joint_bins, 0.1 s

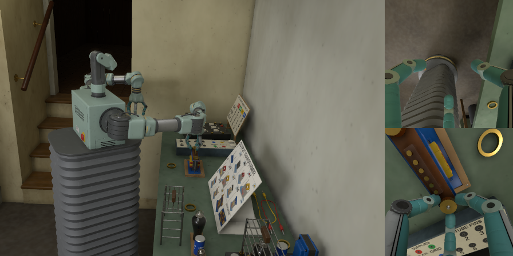R joints 86 9 -90 66 -127 106 113, 584 -20 963, 0 0 -100, -2 100 0, 31, tips 0 -24 146, 20 8 146, -19 14 147. L joints 92 74 -83 116 -127 120 1, 399 401 1049, 1 0 -100, 100 0 1, 81, tips 0 48 146, 42 -25 146, -42 -24 147. Torso joints 417. Base. Camera -449 -1477 1779, 53 77 -36, 84 -54 8

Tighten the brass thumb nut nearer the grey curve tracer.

130 128 124 128 133 125 97 58 128 128 128 128 128 128 128 128 128 128 128 128 128 128 128 128 144 128 128 128 128 128 128 128 128 128 128 128 128 128
